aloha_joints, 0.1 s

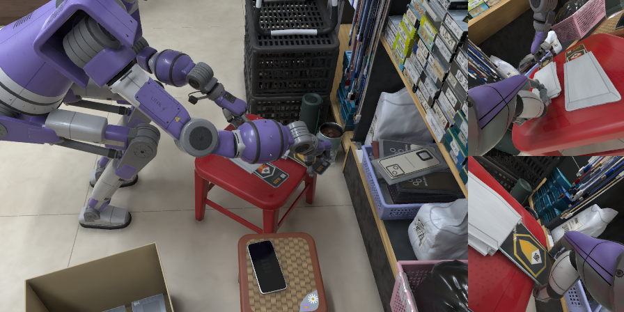R joints 87 17 -39 52 52 -42 -46, 733 -131 293, 18 -13 -97, 64 77 2, 36, tips 15 12 124, 15 82 125, 6 43 68, -10 41 60. L joints 37 18 -32 114 -3 -49 17, 491 43 305, 16 -7 -98, -91 38 -18, 0, tips 32 -78 95, 29 -110 121, 5 -40 64, -10 -38 58. Torso joints 19. Camera 441 -1023 1265, 2 70 -71, 100 -4 -1
[0.654, 0.315, -0.550, 1.984, -0.045, -0.864, 0.297, 0.00, 0.032, -0.078, 0.095, 0.029, -0.110, 0.121, 0.005, -0.040, 0.064, -0.010, -0.038, 0.058, 1.518, 0.290, -0.684, 0.900, 0.906, -0.728, -0.796, 0.38, 0.015, 0.012, 0.124, 0.015, 0.082, 0.125, 0.006, 0.043, 0.068, -0.010, 0.041, 0.060, 0.019]

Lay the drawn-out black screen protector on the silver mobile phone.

[0.654, 0.315, -0.550, 1.984, -0.045, -0.865, 0.297, 0.00, 0.033, -0.078, 0.095, 0.028, -0.110, 0.121, 0.005, -0.041, 0.064, -0.010, -0.038, 0.058, 1.486, 0.316, -0.694, 0.990, 0.811, -0.704, -0.725, 0.22, 0.015, 0.016, 0.124, 0.015, 0.078, 0.125, 0.006, 0.043, 0.069, -0.010, 0.042, 0.060, 0.019]
